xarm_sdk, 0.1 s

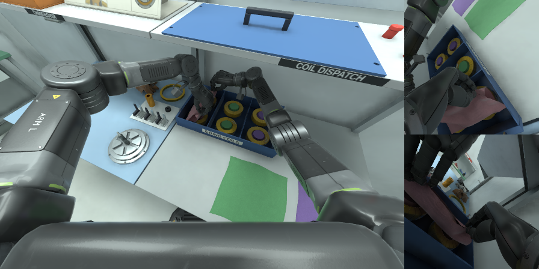R 691 -60 104, 37 37 -85, 25 85 47, 0, tips 16 39 123, 22 50 126, 4 47 125, -12 47 122, -27 49 109. L 527 9 103, 19 20 -96, 36 90 25, 0, tips 15 -44 122, 21 -57 125, 4 -53 125, -12 -50 122, -28 -51 109. Base. Head 0 54. Camera 84 -1 575, 55 0 -83, 0 -100 0
right.set_servo_cartesian([691.1, -59.6, 104.0, 150.9, 12.9, 156.6])
right.set_gripper_position(0)
right.move_thumb(15.6, 39.3, 123.5)
right.move_index(21.9, 50.1, 125.6)
right.move_middle(3.7, 46.6, 124.8)
right.move_ring(-12.2, 47.5, 122.0)
right.move_little(-27.4, 49.1, 109.0)
left.set_servo_cartesian([526.8, 8.8, 102.5, 165.3, 5.7, 156.8])
left.set_gripper_position(0)
left.move_thumb(15.4, -44.3, 122.2)
left.move_index(21.3, -57.1, 125.1)
left.move_middle(3.9, -52.7, 125.4)
left.move_ring(-12.5, -49.7, 122.0)
left.move_little(-27.9, -51.5, 109.5)
base.move(0.0, 0.0, 0.0)
head.move(0.0, 54.3)

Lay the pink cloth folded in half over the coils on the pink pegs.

right.set_servo_cartesian([687.3, -68.9, 91.5, 150.7, 12.4, 157.1])
right.move_thumb(24.5, 87.9, 88.1)
right.move_index(16.6, 17.3, 105.3)
right.move_middle(5.7, 32.6, 116.1)
right.move_ring(-12.2, 47.4, 122.0)
right.move_little(-27.4, 48.8, 108.7)
left.set_servo_cartesian([522.2, 0.5, 90.7, 161.0, 5.4, 156.9])
left.move_thumb(24.2, -88.0, 88.3)
left.move_index(19.0, -28.0, 109.0)
left.move_middle(5.1, -37.7, 116.9)
left.move_ring(-12.4, -49.3, 121.9)
left.move_little(-27.7, -52.1, 109.4)
